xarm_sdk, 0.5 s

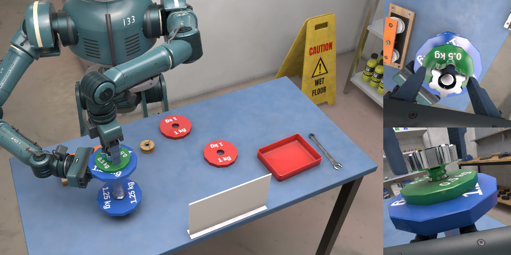R 536 -20 168, 26 97 0, 97 -26 2, 27. L 535 -27 245, -1 1 -100, 93 38 0, 68. Base. Camera 1321 56 1056, -71 12 -69, 17 99 0
right.set_servo_cartesian([536.0, -19.5, 167.7, 83.4, -89.0, 171.5])
right.set_gripper_position(206)
left.set_servo_cartesian([534.6, -26.6, 244.6, -179.7, -0.5, 112.1])
left.set_gripper_position(528)
base.move(0.0, 0.0, 0.0)

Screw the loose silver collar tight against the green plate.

right.set_servo_cartesian([535.9, -19.2, 167.8, 79.0, -88.9, 176.0])
right.set_gripper_position(60)
left.set_servo_cartesian([534.6, -26.5, 244.7, -179.8, -0.5, 112.2])
left.set_gripper_position(250)
base.move(0.1, 0.0, 0.0)
